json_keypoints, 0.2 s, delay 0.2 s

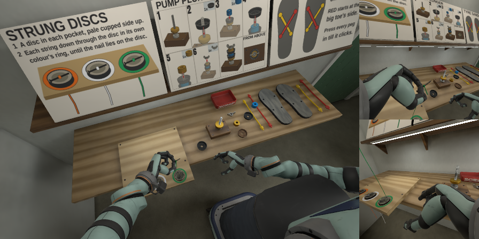R 320 160 63, -5 76 -65, 100 7 0, 39, tips 13 4 105, 12 75 105, 5 37 62. L 337 346 235, 1 -77 -64, -100 -1 0, 0, tips 15 -33 90, 16 -42 92, 5 -37 54. Base. Camera 142 363 802, 53 -12 -84, -30 -95 -4
{"right": {"points": [325.7, 68.7, 140.1, 290.2, 158.2, 62.6, 348.9, 162.1, 62.6], "thumb": [12.7, 4.2, 104.7], "index": [12.4, 74.5, 105.3], "middle": [5.4, 36.7, 62.5]}, "left": {"points": [336.0, 437.8, 312.5, 326.6, 345.9, 235.3, 346.6, 346.0, 235.3], "thumb": [14.7, -32.5, 90.1], "index": [16.0, -42.3, 91.7], "middle": [5.4, -37.3, 54.2]}, "base": [0.0, 0.0, 0.000]}

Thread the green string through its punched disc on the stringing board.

{"right": {"points": [325.5, 68.7, 140.3, 289.9, 158.1, 62.7, 348.8, 162.0, 62.7], "thumb": [12.7, 4.3, 104.8], "index": [13.2, 74.6, 105.3], "middle": [5.4, 36.1, 62.4]}, "left": {"points": [335.7, 438.6, 319.4, 325.9, 346.6, 242.3, 346.4, 346.7, 242.3], "thumb": [14.9, -34.6, 89.2], "index": [16.2, -40.3, 90.6], "middle": [5.4, -37.3, 56.1]}, "base": [0.0, -0.1, 0.000]}
